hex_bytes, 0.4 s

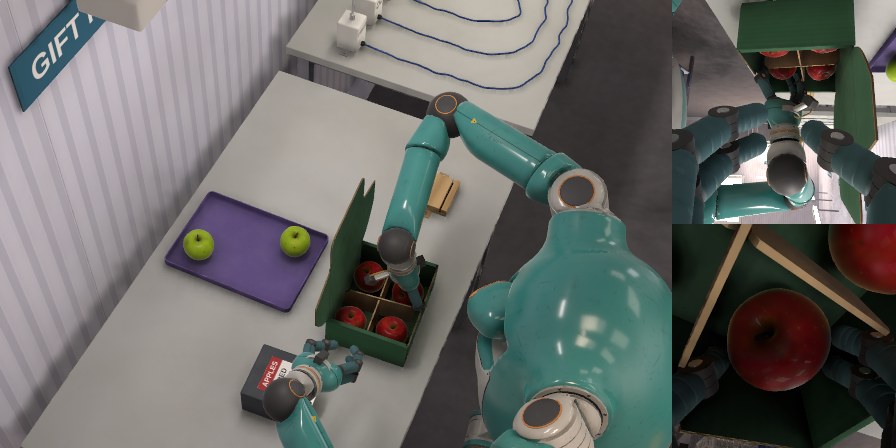R 221 1711 1102, 22 95 20, -33 -13 94, 64, tips 0 -45 145, 12 38 147, -12 34 146. L 64 1538 850, 42 57 71, -86 0 51, 22, tips 0 20 146, 12 -19 146, -12 -19 146. Base. Camera 1763, 3 80 60, 100 -4 0

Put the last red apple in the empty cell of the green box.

79F83460680080080079F80080080080080080080080D7FF80994887D63D6FD70CD618007F780480080480D80080B800800800800
